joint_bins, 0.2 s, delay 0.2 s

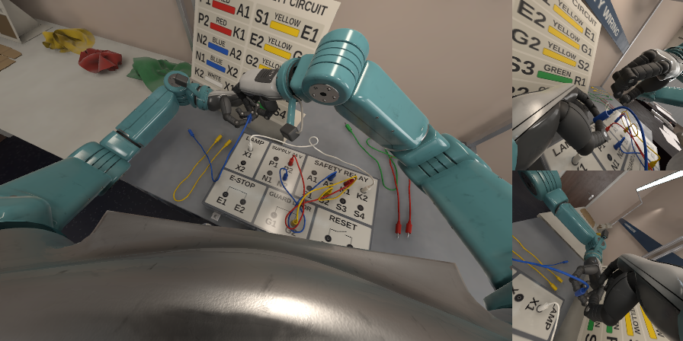R joints 64 17 -59 118 42 -76 15, 444 60 1044, 28 12 -95, 41 88 24, 11, tips 18 29 107, 18 65 108, 6 43 74. L joints 44 30 -37 80 119 -74 1, 441 67 993, -69 -68 -26, -71 71 0, 1, tips 17 -34 106, 19 -57 108, 6 -44 63. Torso joints 320. Base. Camera 125 9 1355, 44 6 -90, 14 -99 0

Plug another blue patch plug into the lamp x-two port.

129 130 127 127 134 133 116 29 128 128 128 128 128 128 128 128 128 128 128 128 128 128 128 128 0 128 128 128 128 128 128 128 128 128 128 128 128 128
